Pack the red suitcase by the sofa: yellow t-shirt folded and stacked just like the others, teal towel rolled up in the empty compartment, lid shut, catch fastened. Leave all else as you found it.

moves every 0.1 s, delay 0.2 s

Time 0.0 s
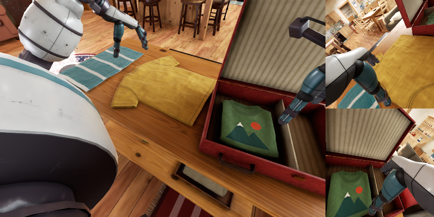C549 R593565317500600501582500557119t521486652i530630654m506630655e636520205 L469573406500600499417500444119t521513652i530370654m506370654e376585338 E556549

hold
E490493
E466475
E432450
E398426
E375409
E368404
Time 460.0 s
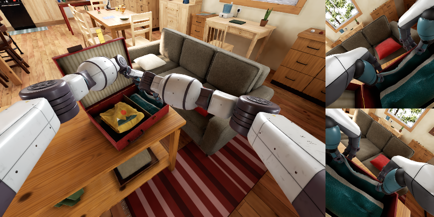C545 R499647425498600507557496582007t522548654i530577655m506575655e578583331 L470648452506600498422504437008t521450654i530420655m506423655e421570332 E500545

R500493499 L500494500
R500495499 L500494500
R500496499 L500495499
hold
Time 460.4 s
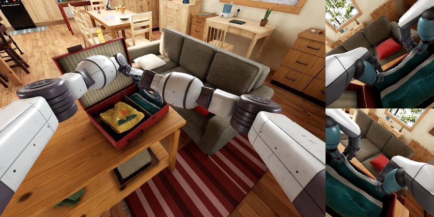C545 R499645425498600506557496582007t522548654i530578655m506575655e578583331 L470646452506600499422504437008t521450654i530420655m506423655e421569332 E500545

hold
hold
R500498500
hold
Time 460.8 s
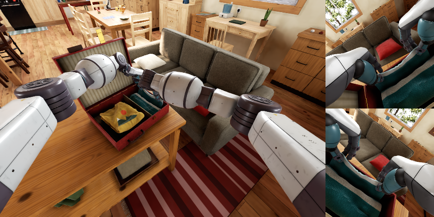C545 R499645425498600506557496582007t522548654i530577655m506574655e578583331 L470645452506600499422504437006t521449653i530421655m506424655e420568332 E500545

R499497500t500507498i500495499 Lt500495498i500502499m500503499
R499496500t500508498m500497499 L500499500
R500495500
L501498500
R501497500 L501497500i500501500
R501498501 L501497501
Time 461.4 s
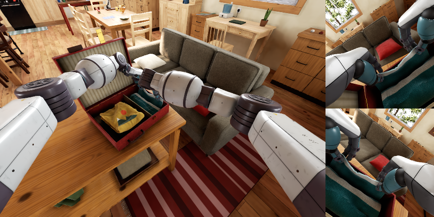C545 R499644425498600507557496582004t522550654i530575655m506574655e579582331 L470645452506600499422504437005t521448653i530422654m505424655e420568332 E500545

R502498501 L501497502
R502498502t500506498
R502498502 L501498501
R501498501
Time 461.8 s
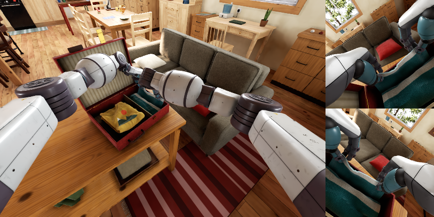C545 R499643425498600506557496582002t522551654i530574654m506572654e579582332 L470644453506600499422504437003t521447652i530422654m506426654e421568332 E500545

R501498501 L500498501
R501498501 L500498500
R501498501 L501498500
hold
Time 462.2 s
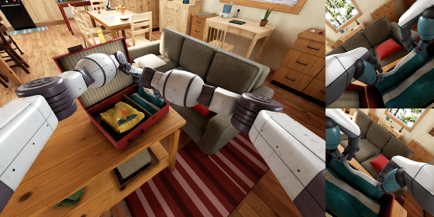C545 R499642425498600506557496582002t522551654i530574654m506572654e579582332 L470644453506600499422504437003t521447652i530422654m506426654e421568333 E500545

R500498501 L501499501
L500499501
hold
hold
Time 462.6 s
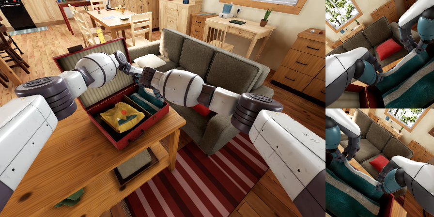C545 R499642425498600506557496582001t522551654i530574654m506572654e579582332 L470643453506600499422504437001t521445652i530422654m506426654e421567333 E500545

hold
hold
hold
hold
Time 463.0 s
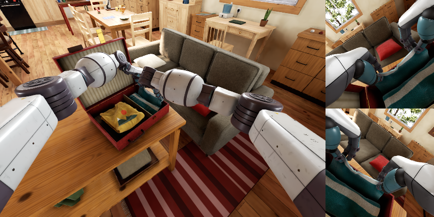C545 R499642426498600506557496582000t522553653i530574654m506572654e579581332 L470643453506600499422504437001t521445652i530422654m506426654e421567333 E500545

Rt500505498i500497499m500499499 Lt501497500i500501500
Rt501509497i500494498m500498499 L500499500t501493498i500504499m500502499
R500499499t501510496i500493498m500497499 L499498499t501491497i500505499m500503499
R499497498 L498497498
R497496496500500499500 L497496497501500499500
R495495495501500498500 L496495495502500499500
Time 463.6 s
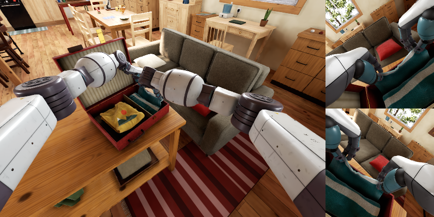C545 R499641425498600506557496582000t522555652i530574654m506570653e579581332 L470642452506600499422504437000t522444652i530423654m505427654e419567332 E500545

R493495493502500498500 L493495493502500498500
R491495491502500498500 L491495491502500498500
R490496489502500498500 L490496490502500498500e473498490
R489497489 L490497489502500498500e473498489
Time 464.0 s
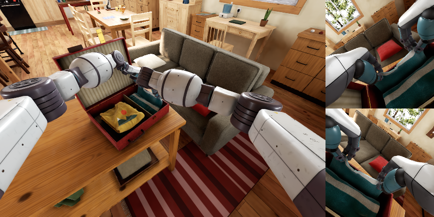C545 R497639423500600509557493582000t522555652i530573654m505570653e578581332 L467641450508600501422507437000t522444652i530423654m505427654e411567329 E500545

R489499489502500498500 L488499488502500497500e473501488
R488501488503500497500e493498501 L488501487503500496500
R489504487503500497500 L488503487
R488503488502500497500 L488504488502500498500
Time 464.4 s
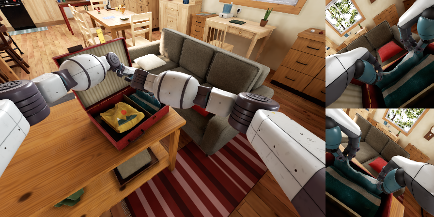C545 R493639418503599512557488581000t522555652i530573654m505570653e576582332 L463640445511599505423512437000t522444652i530423654m505427654e400567324 E500545

R489507488502500497500 L489506488503500497500
R490508489503500497500 L489509489503500497500
R490510490503500497500 L490510490503500497500
R491510491 L492509492502500498500
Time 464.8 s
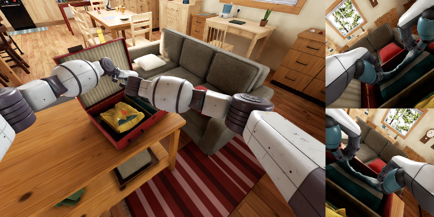C545 R489641414507599515556484581000t522555652i530573654m505570653e573582332 L459642441514599508423516438000t522443652i530423654m505427654e393569320 E500545

R493510493501500498500 L493511492502500498500
R495509494501500498500 L495508495
R496507496501500499500 L497507496501500498500
R498506498 L498506497
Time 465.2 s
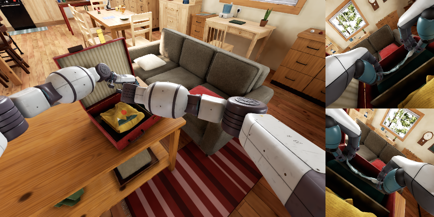C545 R485645411510598518556479581000t522555652i530573654m505570654e570586331 L456646438517598512424521438000t522443652i530423654m505427654e387574315 E500545

hold
hold
hold
hold
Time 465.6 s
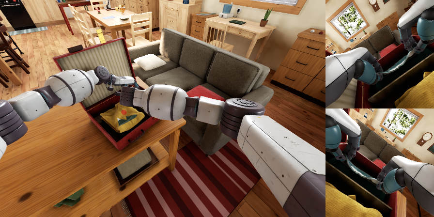C545 R485647410510598518556479580000t522555652i530573654m505570654e569587331 L456648437518598512424522438000t522443652i530423654m505427654e387575314 E500545

R499502498 L499502499
R497503497 L497503497
R496504496 L496504496
R496503496 L496503496
R496503496e498499501 L497503496
R497502496 L497502497
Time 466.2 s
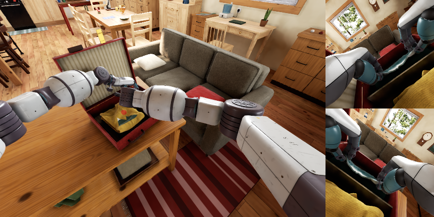C545 R484648409510598518556479580000t522555652i530573654m505570654e568587331 L455649436518598512424522438000t522443652i530423654m505427654e385576313 E500545

R498501498 L498501498
hold
hold
hold
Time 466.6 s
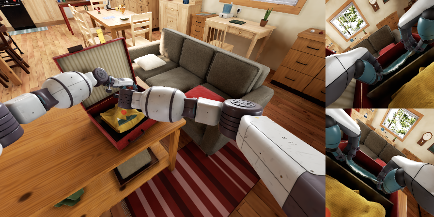C545 R483648408510598518556479580000t522555652i530573654m505570654e568587331 L454649435518598512424522438000t522443652i530423654m505427654e384576312 E500545

Rt500506498i499496499m501500500 Lt500496498i500504498m501501499
Rt500493501i499503500m500507501 Lt500509501i500498500m500495500
Rt500478501i500512500m500515501 Lt500524502i500492501m500488501
Rt500474501i500514500m500516501 Lt499528502i500489501m500486501
hold
Rt499483501m500505500 Lt500517501
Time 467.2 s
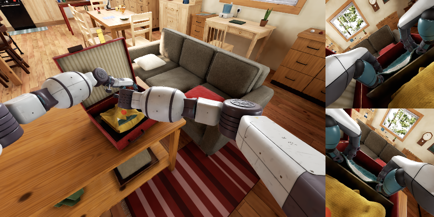C545 R483648408510598518556479580020t522542652i530583654m506583655e568587331 L454649435518598512424522439021t522458653i530416655m506416655e384576312 E500545

Rt499485501 Lt499514500
Rt498486501 Lt499514500
R499502499t498486501 Lt499514501
Rt498487501 Lt498513501
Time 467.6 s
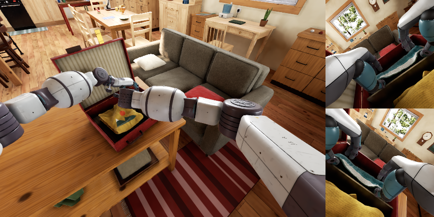C545 R483648408510598518556479580036t523532652i530588654m506588655e568587331 L454649435518598512424522438036t522468652i530412655m506412655e384576312 E500545

Rt497488501 L497503500499500501500t498512501
R499502499500500500500 L497503499
R498501499499500501500 L497502499499500502500t497510501
R498500498498500502500 L497501499498501502500
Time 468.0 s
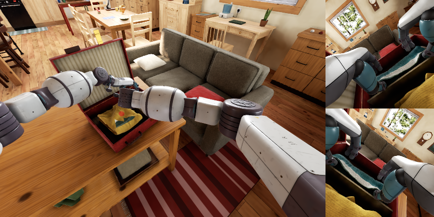C545 R483648408510598518556480580042t522525653i530588654m506588655e568587331 L454649435517598511424520438042t522474652i530412655m506412655e385575313 E500545

R498498498t498495500 L497499499498501502500t497507502
R499497499498499501500 L498498499498500501500
R499496499498499502500t499499500 L498496499499500502500t498503501e499491502
R499494499498500502500t500501500 L498495499498500502500t499502500e500490503
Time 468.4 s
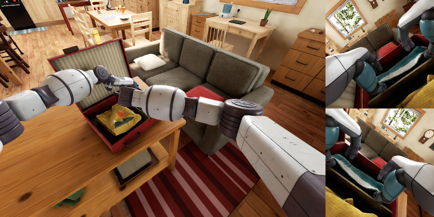C545 R482647407508598516556483581046t520521653i530588654m506588655e568587331 L453648435515598508423517438046t520478654i530412655m506412655e385573313 E500545

R500493499499500502500t500502501 L498493499498500502500t500501500e500490503
R500492500498500502500t501504500 L499492499498500502500t500499500
R500491500t501505500 L500490499498500502500t501497500
R500488500498500501500t501505500 L501489500498500502500t501495499
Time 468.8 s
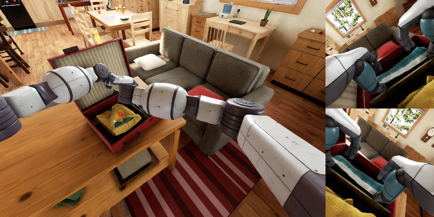C545 R482645407505599513556486581045t520523654i530588654m506588655e570586331 L453646435513599506423514438046t520478654i530412655m506412655e385570315 E500545

R501486500498500502500t501503500 L501486500498500502500t501495499
R501482502 L501482501
R501480502498500502500e504490504 L502480501498500501500
R501478501498500502500e503488505 L502479502498500501500
